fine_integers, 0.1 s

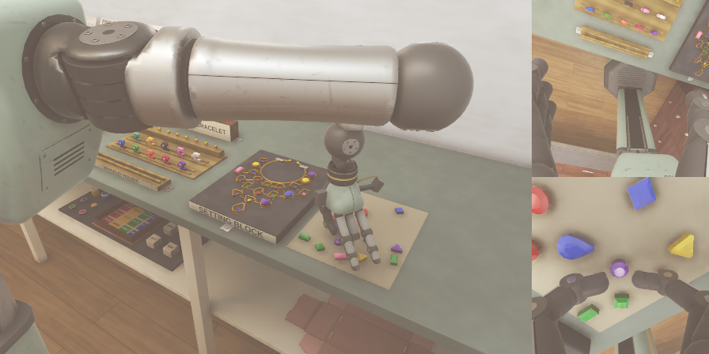R 367 -476 16, -5 -4 -100, -74 -67 6, 20, tips 0 -20 129, 23 102 129, 0 18 131, -23 99 132. L 542 142 494, 0 0 -100, 0 -100 0, 126, tips 0 76 145, 23 -74 147, 0 -74 147, -23 -74 147. Base. Camera -313 -558 589, 80 29 -53, 33 -94 -1
36722,-47591,1604,28246,-12439,-425,1975,0,-1959,12882,2303,10246,12936,0,1787,13074,-2303,9899,13236,54213,14178,49418,-31399,-3,50,12610,0,7574,14486,2303,-7408,14653,0,-7408,14653,-2303,-7408,14653,0,0,0

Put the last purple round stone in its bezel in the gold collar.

36683,-47591,1505,28256,-12379,-417,1994,0,-2005,12956,2303,10191,12955,0,1798,13067,-2303,10270,12881,54162,14155,49438,-31407,-4,23,12610,0,7574,14486,2303,-7408,14653,0,-7408,14653,-2303,-7408,14653,4,-2,-1
